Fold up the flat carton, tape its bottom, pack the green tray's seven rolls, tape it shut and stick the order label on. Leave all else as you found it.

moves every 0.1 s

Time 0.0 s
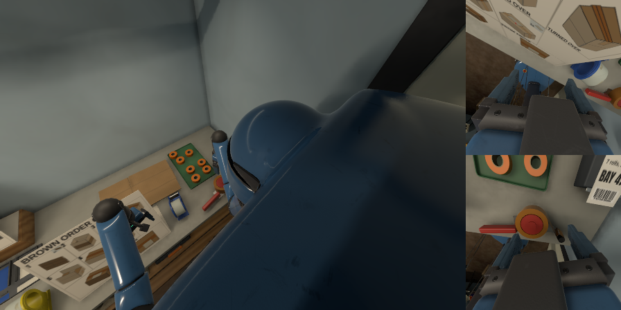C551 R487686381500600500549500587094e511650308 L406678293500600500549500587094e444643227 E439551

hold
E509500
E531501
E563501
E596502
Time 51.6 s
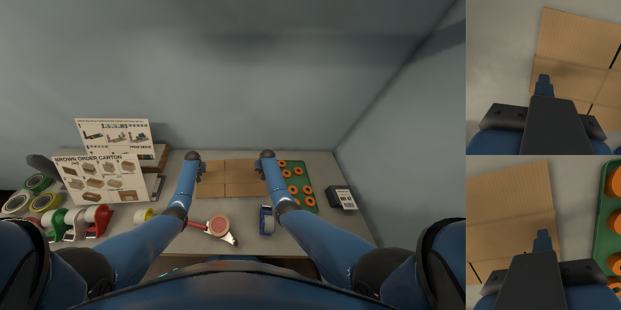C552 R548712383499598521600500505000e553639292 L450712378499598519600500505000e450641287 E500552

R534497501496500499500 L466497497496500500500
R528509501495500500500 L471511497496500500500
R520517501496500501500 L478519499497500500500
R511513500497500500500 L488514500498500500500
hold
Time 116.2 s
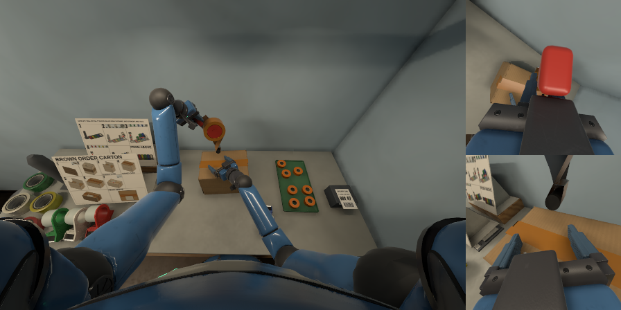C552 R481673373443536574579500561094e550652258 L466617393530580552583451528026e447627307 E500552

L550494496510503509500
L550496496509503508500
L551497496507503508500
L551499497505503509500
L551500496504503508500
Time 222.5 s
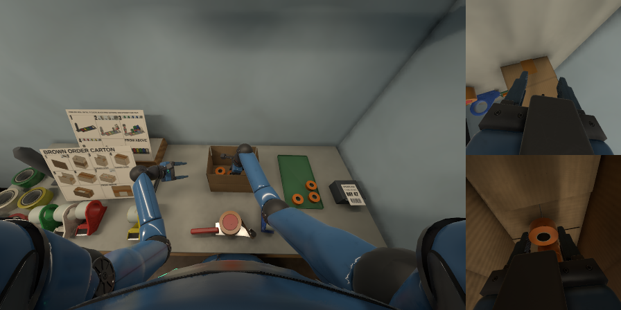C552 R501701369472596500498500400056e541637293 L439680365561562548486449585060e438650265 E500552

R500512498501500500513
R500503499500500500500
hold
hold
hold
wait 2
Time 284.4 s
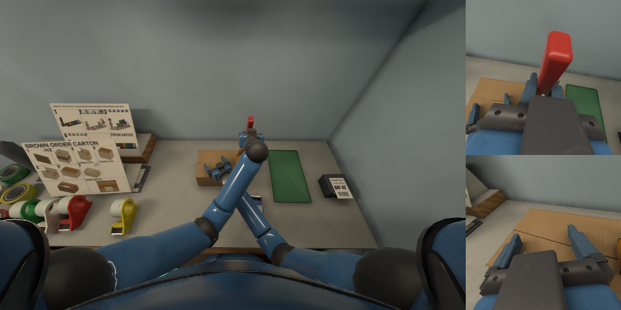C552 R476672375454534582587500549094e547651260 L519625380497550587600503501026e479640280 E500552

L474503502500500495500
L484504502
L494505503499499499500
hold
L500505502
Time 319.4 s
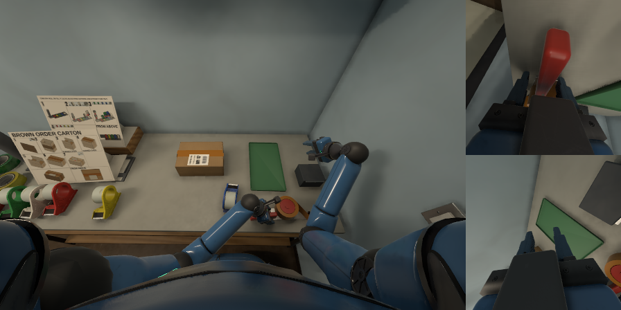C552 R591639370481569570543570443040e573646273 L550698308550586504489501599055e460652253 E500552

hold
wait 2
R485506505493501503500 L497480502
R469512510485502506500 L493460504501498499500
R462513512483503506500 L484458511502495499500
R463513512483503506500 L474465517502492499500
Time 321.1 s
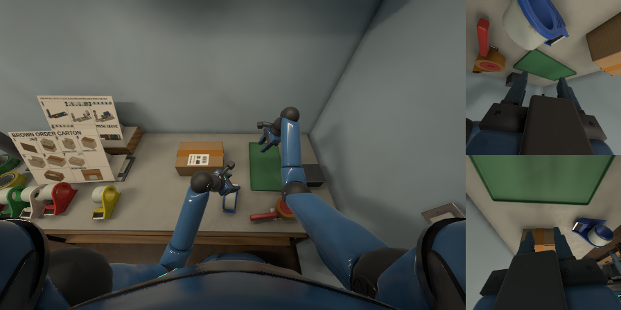C552 R538655384462592503515509401040e558627307 L502658336545578544444486582068e450653246 E500552

R461503499483503505500 L453480520506487499500
R461501497483503505500 L453479520507488500500
R462498495483504505500 L453480519507488500500
R462496493483504505500 L452481519507487500500
R462494490483503504500 L452481518507487500500
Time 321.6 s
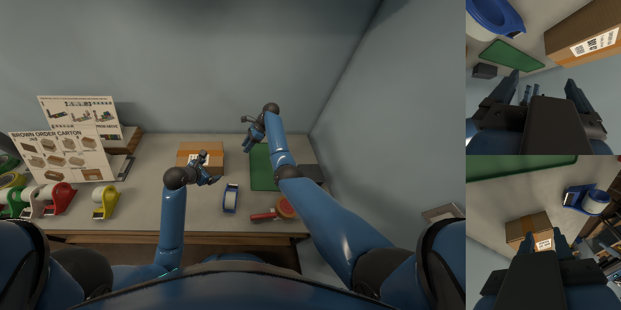C552 R516655382452585476509477403040e551615317 L476647347533571562427478565094e449653246 E500552

R463492488482503504500 L451481517507487501500
R464489486482503504500 L450481516507487501500
R467488486484503503500 L450482516507488501500
R480492492490502502500 L450482515507488501500
L450482514507487501500
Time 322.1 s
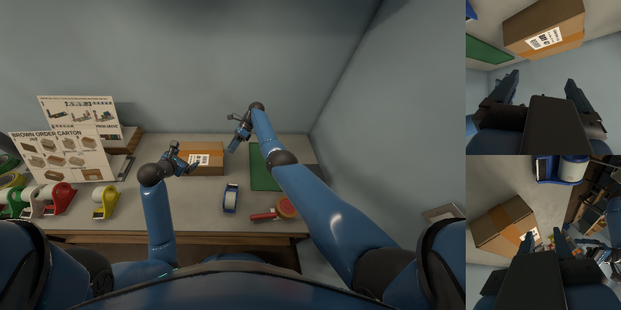C552 R499650375446571455506450414040e544604323 L449637355517562576415471543094e448653251 E500552

R500499500 L450482514508487501500
L450482514508488501500
L450482513507489501500
L449481512507489500500
L449482512507488500500
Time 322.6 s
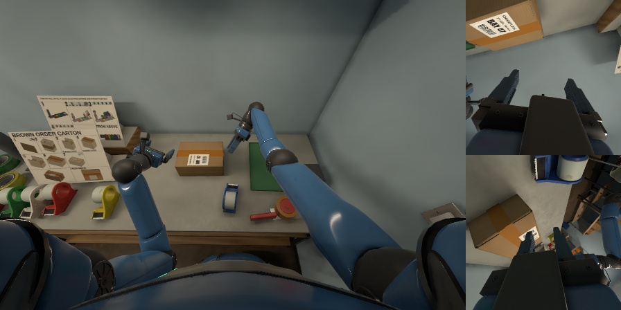C552 R498650375446571455506450414040e543604323 L421627363499552586408466519094e443652258 E500552

L449481512508488501500
L449480511508489501500
L454481509507490500500
L472488506505494500500
L491496502
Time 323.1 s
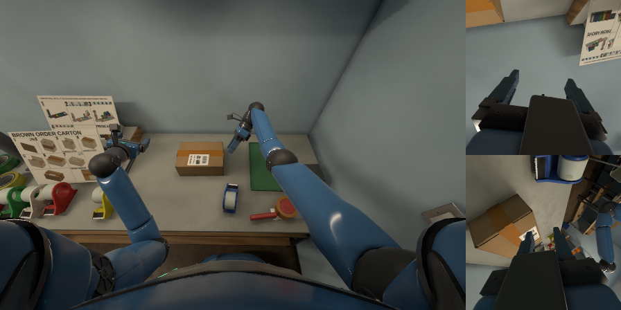C552 R498650375446571455506450414040e544604323 L397619368483540590406465498094e437649265 E500552

hold
R501499499
hold
hold
hold
hold
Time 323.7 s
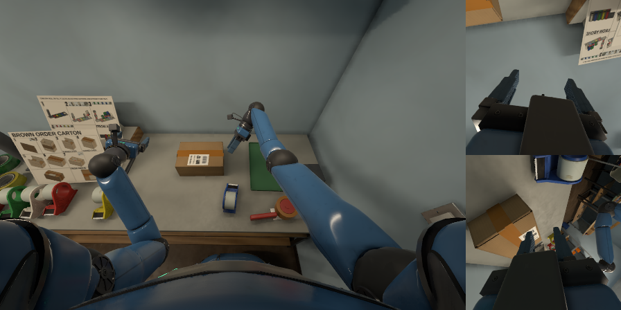C552 R499650375446571455506450414040e543604323 L397618368483540590407465498094e437650265 E500552

R499500500
R499500501
hold
hold
hold
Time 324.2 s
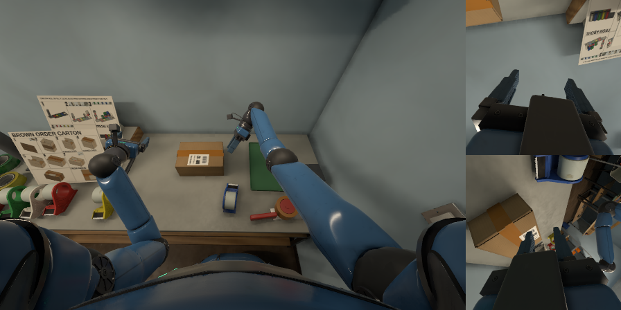C552 R498650376446571455507450414040e543603323 L397618368483540590407465498094e437650265 E500552

R498491507503501501500
R496481516506501501500
R495477519507502501500
R495479517507502501500
R497488510504501501500
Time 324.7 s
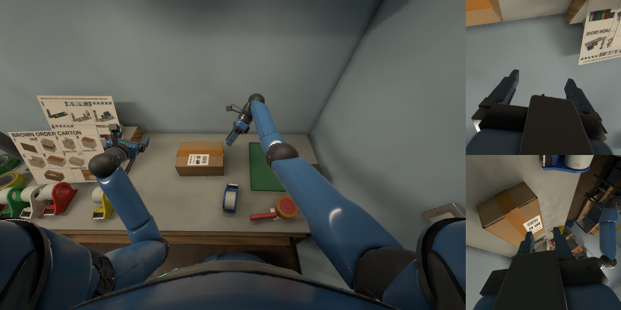C552 R496642383444574463505459409040e543598326 L397618368483540590407465498094e437650265 E500552

R499495504
hold
R500500500
L500499500
R500495500e500497499 L500495500e500495500
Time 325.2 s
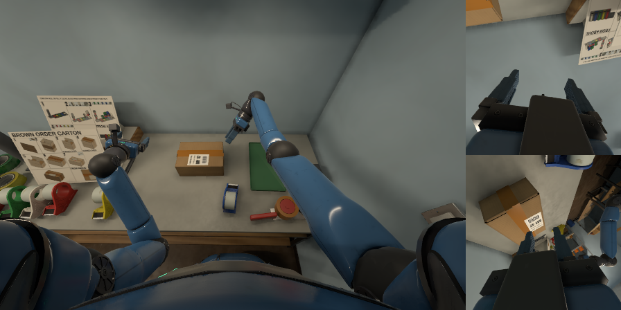C552 R496641384443574464505459409040e543597326 L397618368483540590407465498094e437650265 E500552

R500487500e500490499 L500488500e500488500
R500480499e500484499 L500480499e500482501
R500475499e500481499 L500475499e498479503
R500476499e500480500 L500475499e498479503
R500480499e500481500 L500480499e500480501
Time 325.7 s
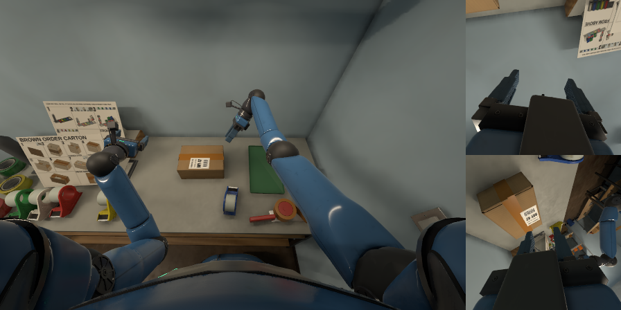C552 R496639384443574464505460409040e543598326 L397616368483540590407464498094e436650266 E500552

R500481500e500481500 L500481500e501480500
R500481500e500481500 L500481500e501480499
R500480500e500481500 L500481500e501480499
R500482500e500481500 L500482499e501481499
R500487500e500482500 L500487499e503482496
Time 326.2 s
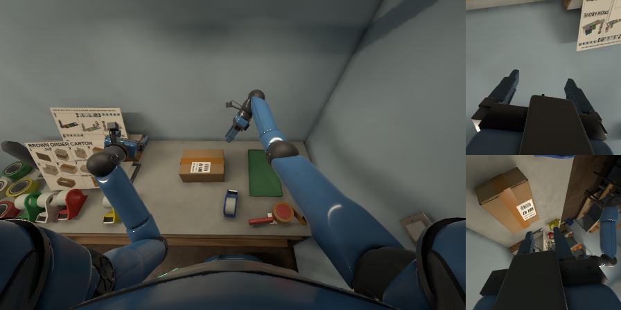C552 R496639384443574464505460409040e543597326 L397617368483540590407465498094e436649266 E500552

R500494499e500490499 L500494500e503489496
hold
hold
R500499501
L500499500
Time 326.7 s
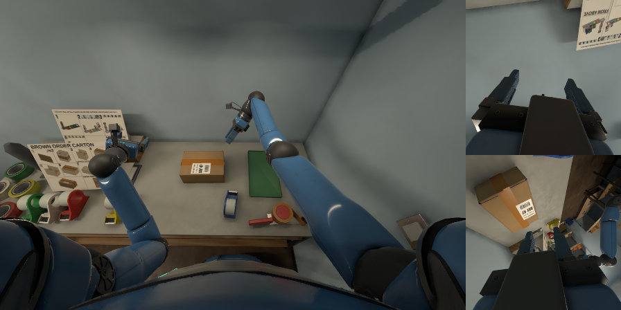C552 R496641384443574464505459409040e543597326 L397619368483540590407465498094e437649265 E500552

hold
B500502500
B500507500
B501512500
B502516499
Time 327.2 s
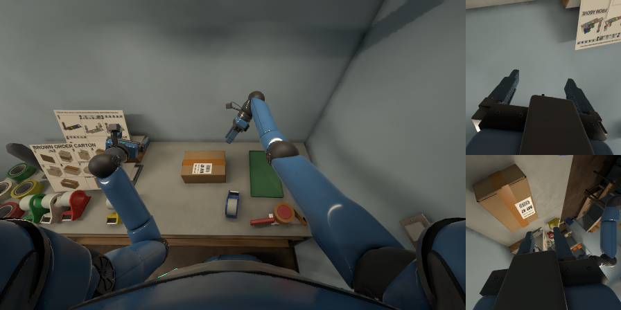C552 R496641384443574464505460409040e542597326 L397618368483540590407464498094e436650265 E500552

B502520499
B502524500
R499500500 B502529500
B502533499
B503536499
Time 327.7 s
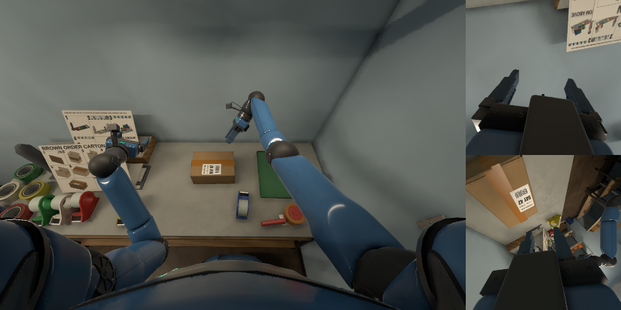C552 R496641384443574464505459409040e542597326 L397618368483540590407464498094e436650264 E500552

B504539500
B504543500
B504547499
B504550499
B504553499
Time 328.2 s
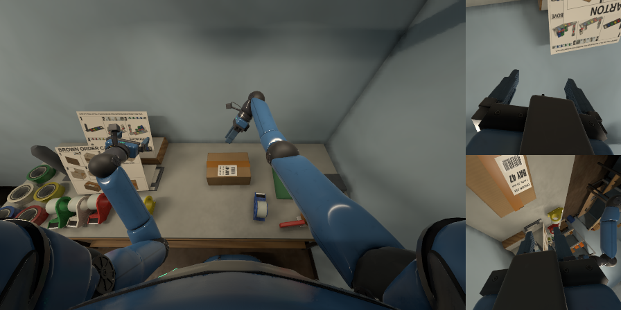C552 R496641384443574464505459409040e545597326 L397618368483540590407464498094e439649264 E500552

B504556499
B505557499
B505559499
B505561499
B505563499
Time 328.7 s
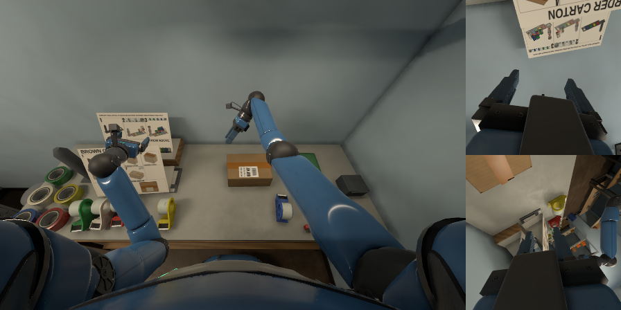C552 R496641384443574464505460409040e546597326 L397618368483540590407464498094e440649264 E500552

B506563499
B506564499
B505565499
B505566498
B505565498
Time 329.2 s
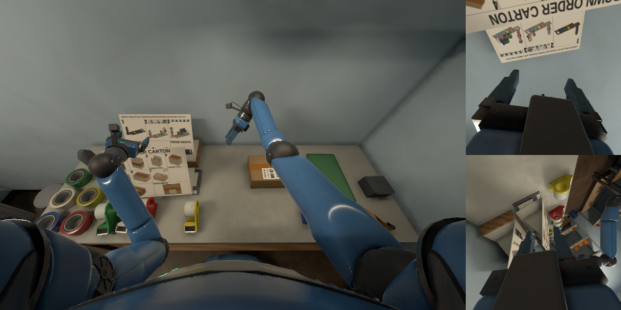C552 R496641384443574464505460409040e546597326 L397618368483540590407465498094e440649264 E500552

B505564499
B505563499
B506563499
B505562499
B505560499
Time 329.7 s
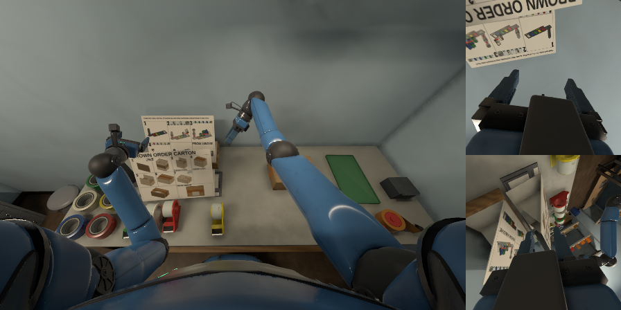C552 R496641384443574464505459409040e546597326 L397618368483540590407465498094e440649264 E500552

B505557499
L501499499 B505555499
B504553499
B504550499
B504547500
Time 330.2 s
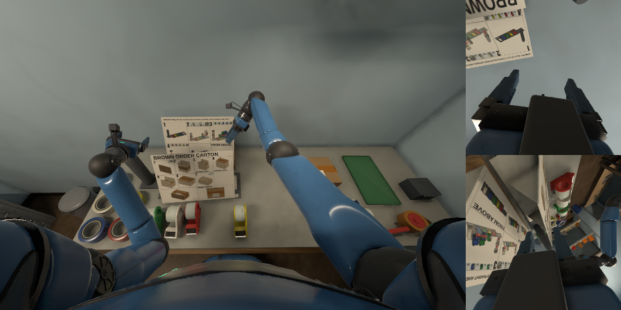C552 R496641384443574464505459409040e546597326 L397618368483540590406465498094e440649264 E500552

B504544500
B503540499
B503536499
B503533499
B502529499
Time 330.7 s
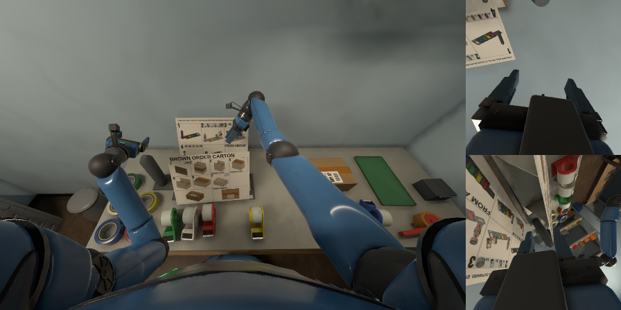C552 R496641384443574464505459409040e545597326 L397619368483540590406465498094e439649264 E500552

B502525500
B502520500
B501516500
B500512500
B501507500
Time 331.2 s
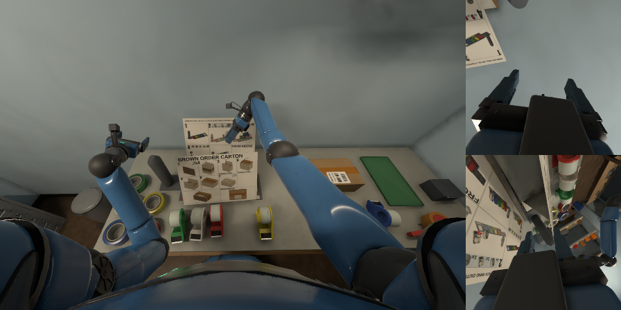C552 R496641384444574464505459409040e544597326 L397619368483540590406465498094e438649264 E500552

hold
hold
hold
hold
hold
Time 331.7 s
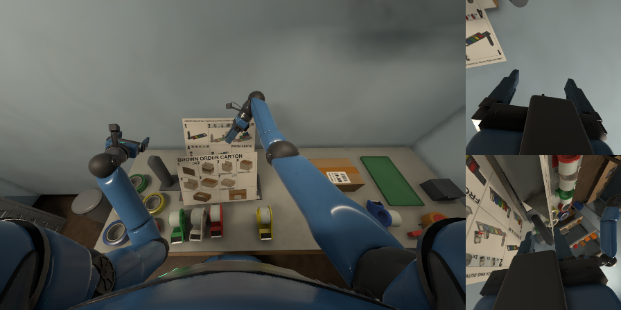C552 R496641384443574464505459409040e542597326 L397618368483540590407464498094e436649265 E500552

hold
R492509490497499499500
R485518481494498499500
R482522477493497499500
R484519479494498499500
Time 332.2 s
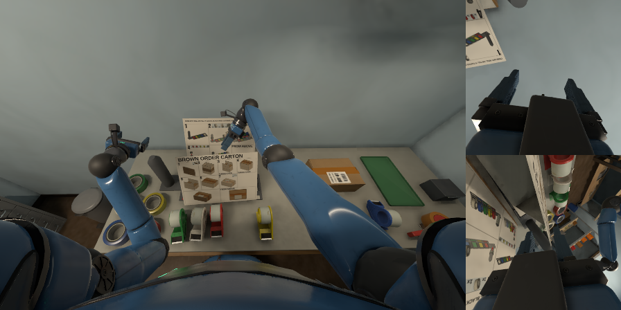C552 R490648376446572456507452413040e539600324 L397618368483540590407465498094e437650265 E500552

R491512487496499499500
R497503495
hold
hold
hold
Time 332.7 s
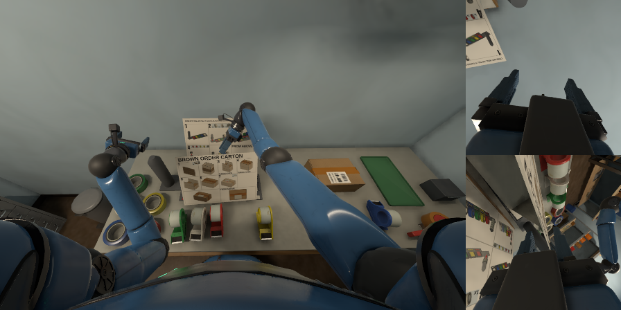C552 R488650374446571454507450414040e538601323 L397618368483540590407465498094e437649265 E500552

R500500500
R497504497
R492512493500499500500
R488516490
R488516489
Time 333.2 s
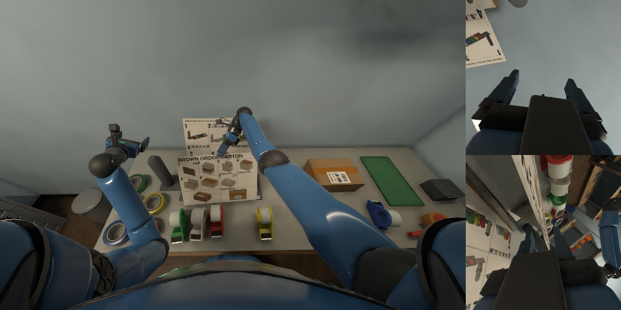C552 R485655371447571454508450414040e536603322 L397618368483540590407465498094e437649265 E500552

R488515490
R489515490
R492512492
R496505496
hold
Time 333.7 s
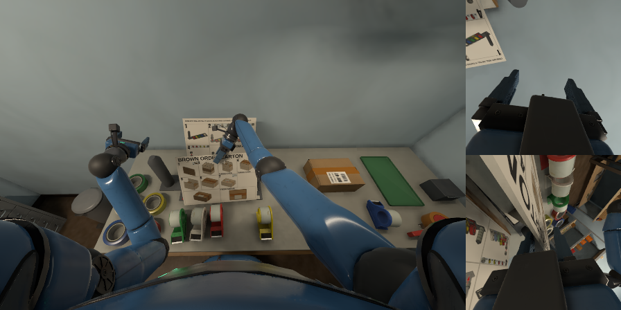C552 R480661367447571454508450414040e534608319 L397618368483540590407465498094e437649265 E500552

hold
R501499500501500500460
hold
R500500500500500500500
hold
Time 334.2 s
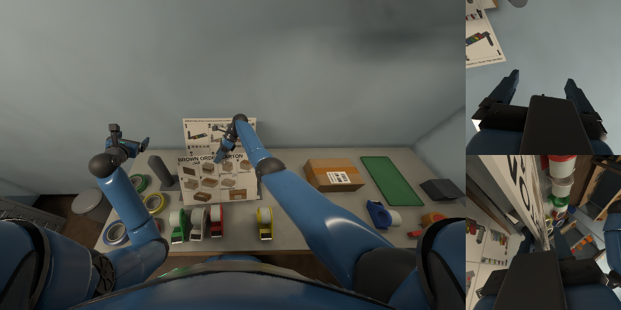C552 R480661367447571454508450414035e534609318 L397618368483540590407465498094e437649265 E500552

hold
hold
hold
hold
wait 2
R500492499498501500500
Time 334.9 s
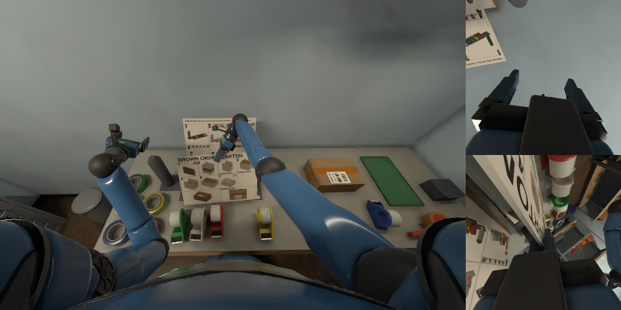C552 R480661367447571454508450414007e534608318 L397618368483540590407465498094e437649265 E500552

R500483499496503500500
R500476500496503500500
R500474500497503500500
R500472502
R500472504499502500500
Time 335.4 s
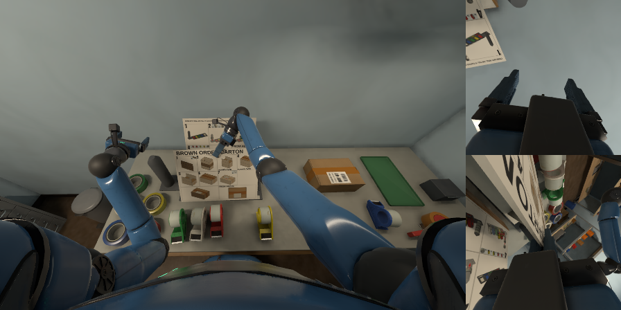C552 R480651367445569454503446416007e535609318 L397618368483540590407465498094e437649264 E500552

R499471509500503501500
R499471513500503501500
R500471515499502500500
R500471515499502500500
R500471513
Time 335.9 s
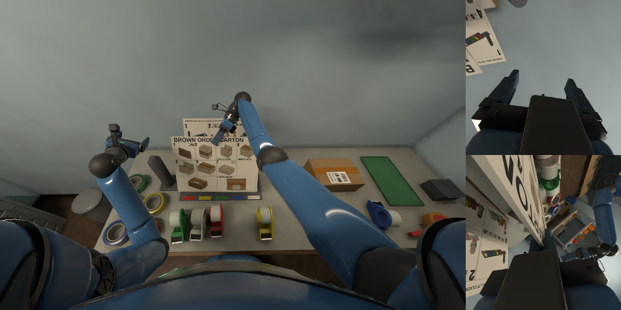C552 R480634375443569456499446416007e535599323 L397618368483540590407465498094e437649264 E500552

R500471511500501500500
R500472510500501500500
R500474509
R500483505
hold
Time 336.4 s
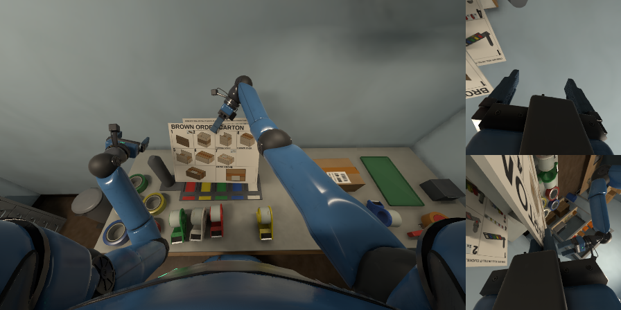C552 R480621380442569457498446416007e534586328 L397618368483540590407465498094e437650265 E500552

R500499499
hold
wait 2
R501499498
hold
hold
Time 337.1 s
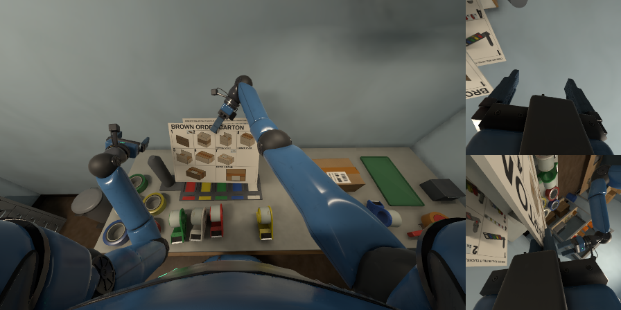C552 R480621380442569457498446416007e534587328 L397618368483540590407465498094e437650265 E500552

R500498499
hold
hold
B500499500
R501499499 B499495500
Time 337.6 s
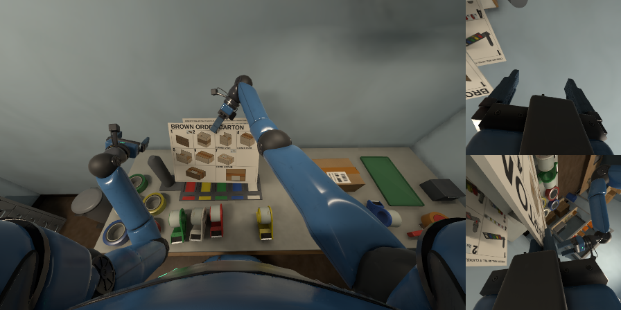C552 R480621380442569457498446416007e535587328 L397619368483540590406465498094e437649265 E500552

B498490500
B496485501
B495480501
B494475500
B494470500
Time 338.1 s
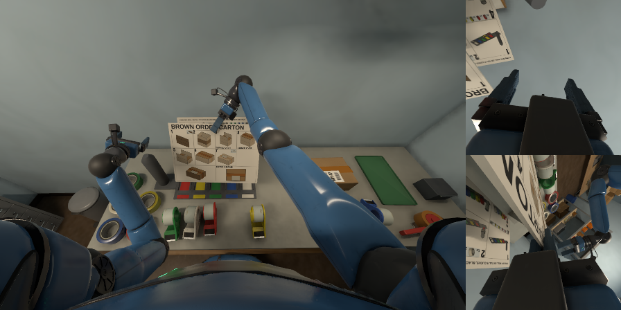C552 R480621380442569457498446416007e533587328 L397619368483540590406465498094e435649265 E500552

B493466501
B492462502
B490458502
B490454501
B489451501
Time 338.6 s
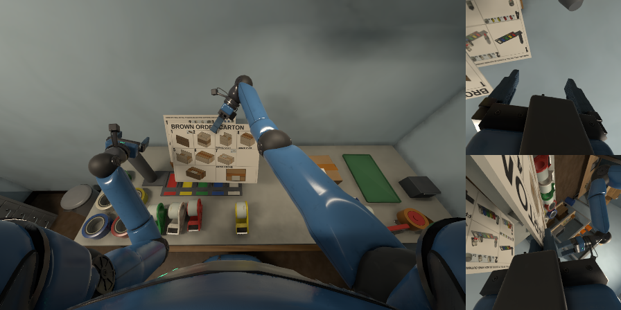C552 R480621380442569457498446416007e532587328 L397619368483540590406465498094e435649265 E500552

B488448502
B488445502
B488443501
B487442502
B486441502
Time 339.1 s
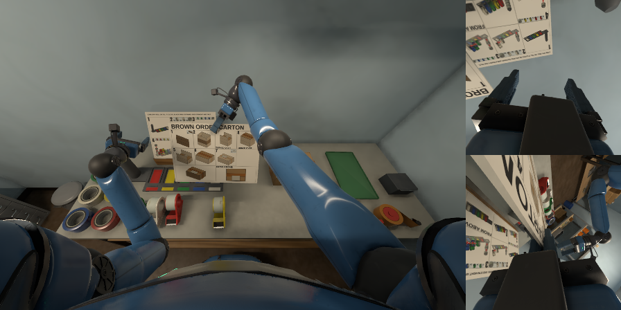C552 R480621380442569457498446416007e531587328 L397618368483540590407464498094e433649265 E500552

B486439502
B487439502
B487439502
B487440501
B486440502
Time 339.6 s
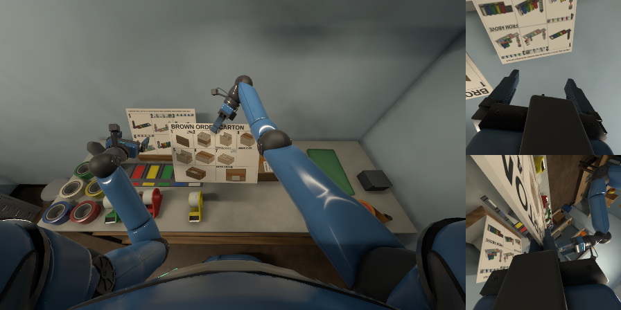C552 R480621380442569457498446416007e531587329 L397618368483540590407464498094e433650265 E500552

B487442502
B488444502
B488446501
B488448501
B489452501
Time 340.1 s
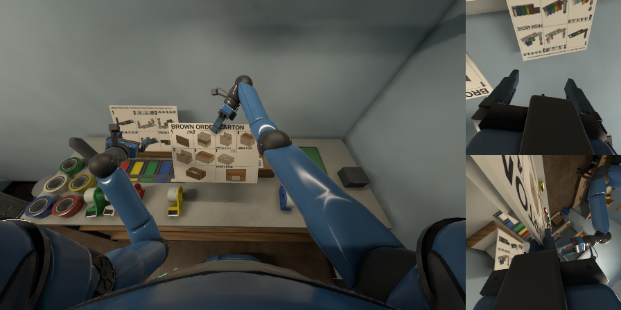C552 R480621380442569457498446416007e532587329 L397618368483540590407464498094e434650265 E500552

B490455502
B491459502
B492463501
B493467501
B493471501
